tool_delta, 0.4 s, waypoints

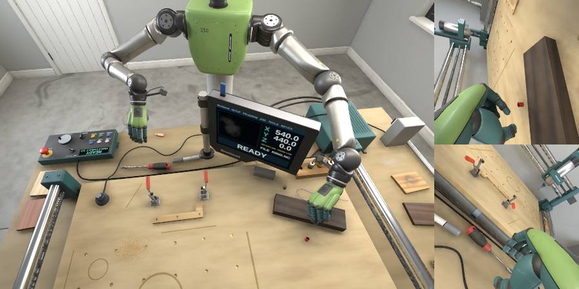R -323 742 629, -14 99 -7, 12 -5 -99, 46, tips 15 16 124, 21 77 125, 4 77 125, -12 78 122, -27 80 110. L 342 747 255, 19 81 -55, 92 4 38, 9, tips 15 -29 124, 15 -64 125, 7 -43 74, -10 -40 66, -22 -39 60. Camera 884, -1 79 61, 100 1 0

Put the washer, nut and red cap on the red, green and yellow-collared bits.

R500500500500500500501t500500500i500501500m500500500r500500500l500499500 L490450524504486513502t500501500i499498500m500500500r500500500l500500500
